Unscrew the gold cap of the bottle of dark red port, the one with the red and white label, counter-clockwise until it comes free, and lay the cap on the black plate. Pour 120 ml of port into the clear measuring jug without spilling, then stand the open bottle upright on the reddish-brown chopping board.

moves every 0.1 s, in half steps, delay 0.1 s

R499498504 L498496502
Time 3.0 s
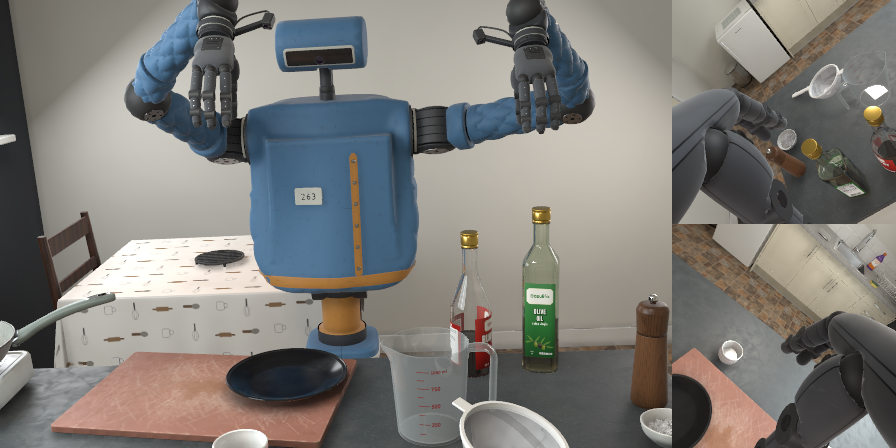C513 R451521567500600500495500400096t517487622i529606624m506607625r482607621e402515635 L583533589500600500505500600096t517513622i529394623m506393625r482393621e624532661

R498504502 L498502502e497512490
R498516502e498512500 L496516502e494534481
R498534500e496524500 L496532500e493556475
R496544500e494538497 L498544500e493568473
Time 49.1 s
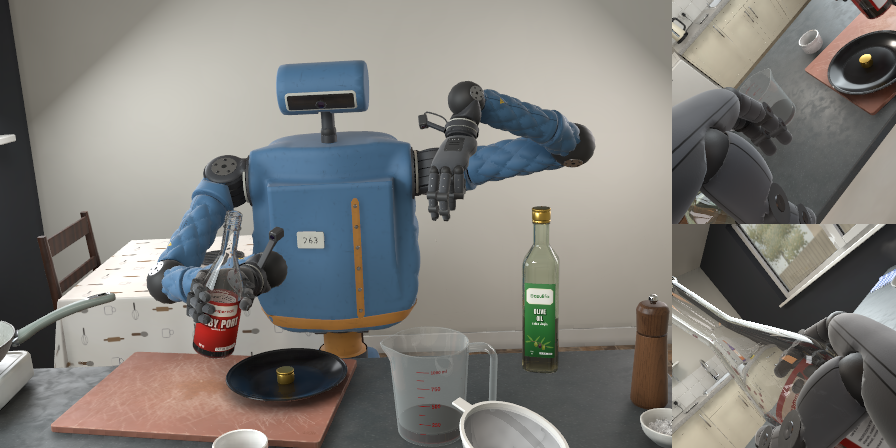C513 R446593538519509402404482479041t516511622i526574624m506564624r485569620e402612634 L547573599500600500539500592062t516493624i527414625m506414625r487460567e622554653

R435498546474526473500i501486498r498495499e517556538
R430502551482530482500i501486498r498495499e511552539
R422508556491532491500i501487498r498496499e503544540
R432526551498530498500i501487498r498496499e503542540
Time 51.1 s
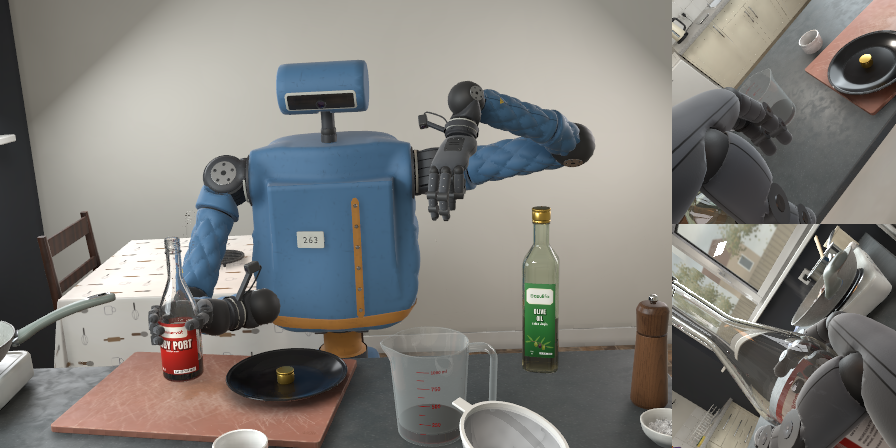C513 R422607554482491402402497519042t517511622i526574624m506564624r485569620e408634652 L547573599500600500539500592062t516493624i527414625m506414625r487460567e622554653

R500502502i501487498r498496499
R498506502i501487498r498496499
R499506504i501487498r498496499
R499506504i501487499r498496500
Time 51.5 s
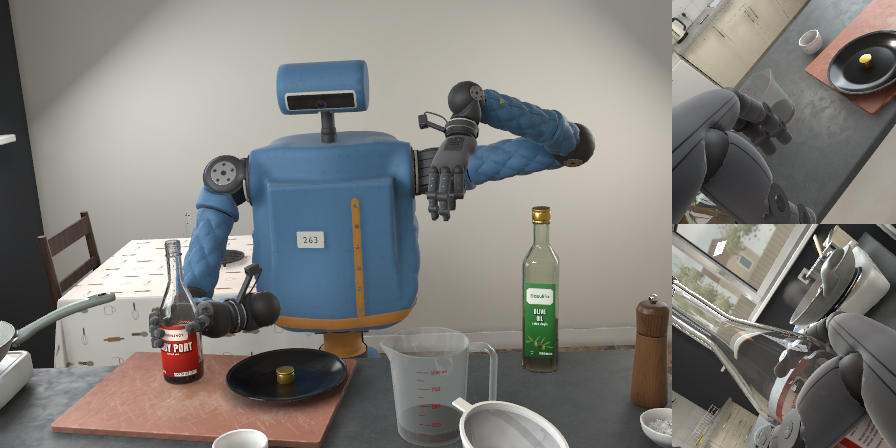C513 R422609554482491402402497519041t517511622i526573623m506564624r485569620e408634653 L547573599500600500539500592062t516493624i527414625m506414625r487460567e622554653

R500506502i501488499r498497500
R500508502i501487499r498497500
R498496502i501487498r498496499
Ri501487499r498496499
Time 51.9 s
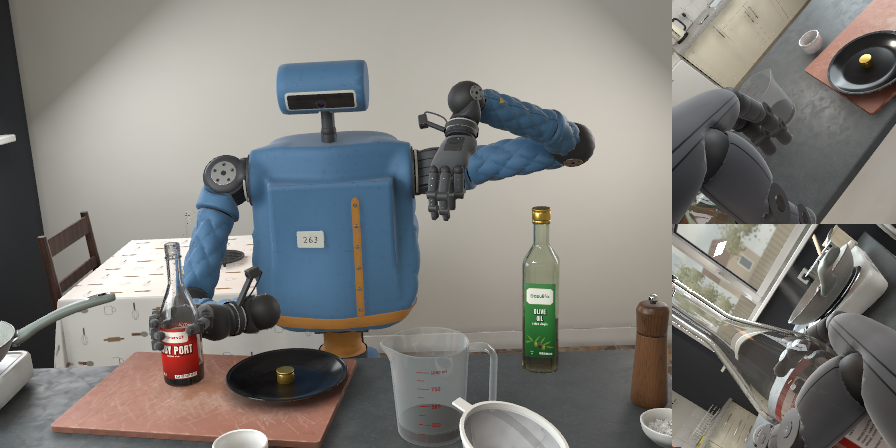C513 R422610555482491402402497518042t518511623i526574624m506565624r485569620e408635653 L547573599500600500539500592062t516493624i527414625m506414625r487460567e622554653

Ri501487498r498496499
Ri501488499r498497500
Ri501487498r498497500
Ri501487499r498497500
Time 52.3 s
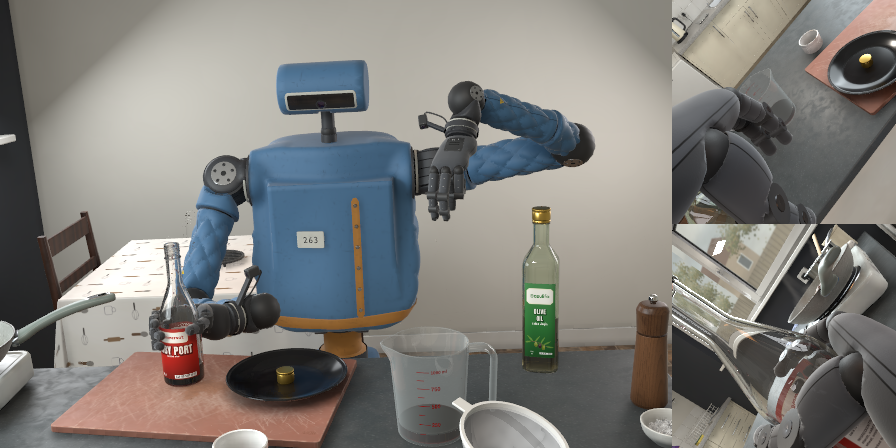C513 R422610555482491402402497518042t518511622i526574624m506565624r485569620e408635653 L547573599500600500539500592062t516493624i527414625m506414625r487460567e622554653

R500496502t501518498i500491499m500498499r499497500
Rt500505500i500497500m500499500r500499500
Rt500499500i500501500m500501500r500501500
Rt500499500m500502500
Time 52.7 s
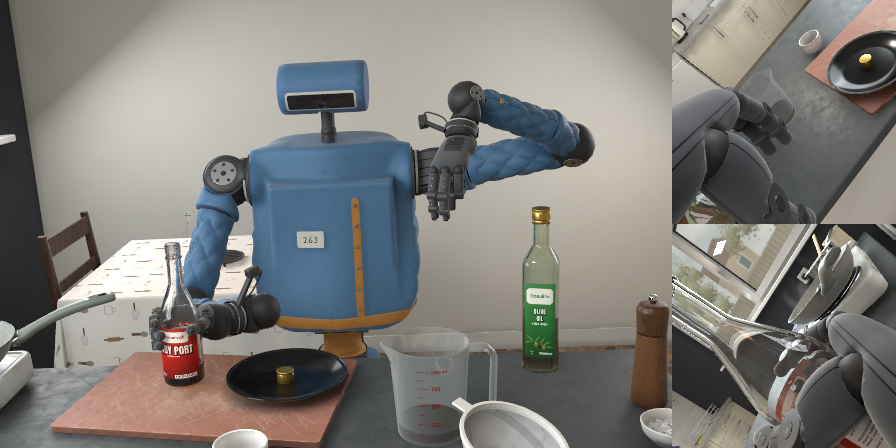C513 R422610555482491402402497519043t517510622i526575624m506565624r485569621e408635653 L547573599500600500539500592062t516493624i527414625m506414625r487460567e622554653

Rt500499500i500501500m500502500r500502500
Rt500498500i500501500m500502500r500502500
Rt500495500i501506500m500509500r499507500
Rt500489501i501514501m500517501r498518500
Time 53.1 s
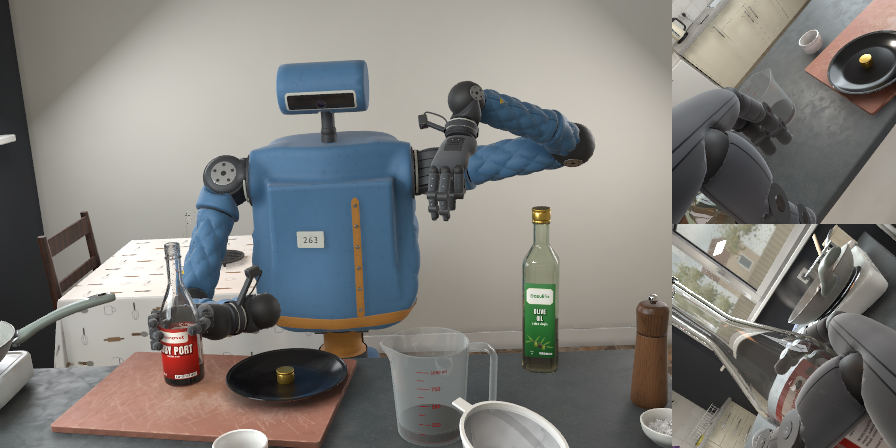C513 R422610555482491402402497519049t517507622i526578624m506568624r485572621e408635653 L547573599500600500539500592062t516493624i527414625m506414625r487460567e622554653

Rt500483500i502520500m500523501r498525499
Rt500483499i502523499m500521501r498522500
Ri502525494m500524499r498519500
Ri501514497m500518500
